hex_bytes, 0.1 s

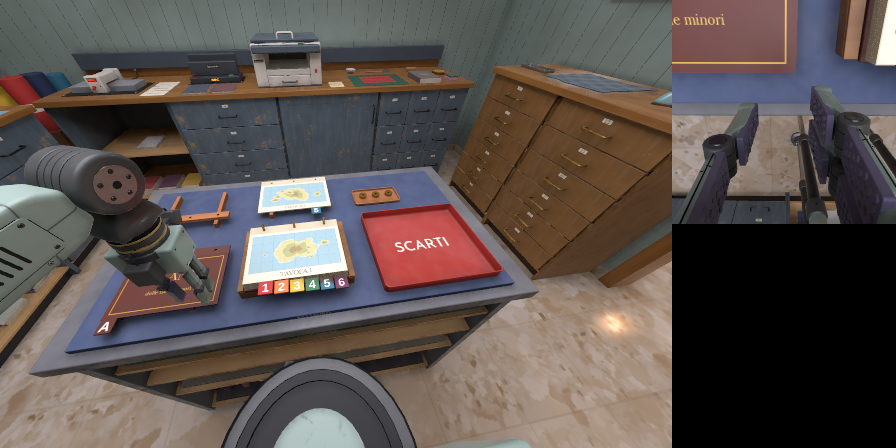R -271 386 208, -1 100 0, 99 1 15, 38. Base. Camera 1351, 0 71 71, 100 0 0

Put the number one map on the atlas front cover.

80C9307FF800800800AFC800800800
